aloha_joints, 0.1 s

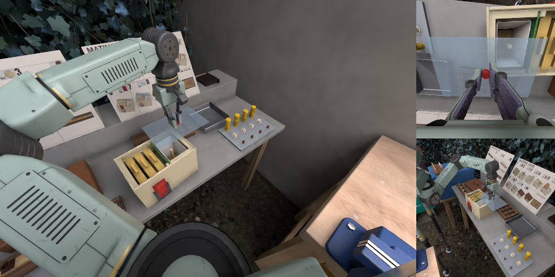R joints -55 113 77 105 65 96 100, 679 -18 188, 1 0 -100, -43 90 0, 14. Torso joints 618. Base. Camera 233 -21 547, 66 -18 -73, -26 -96 0
[-0.965, 1.964, 1.338, 1.839, 1.137, 1.671, 1.750, 0.12, 0.618, 0.000, 0.000, 0.000]

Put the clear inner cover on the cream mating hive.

[-1.155, 1.940, 1.258, 1.991, 1.103, 1.686, 1.752, 0.08, 0.618, 0.000, 0.000, 0.000]
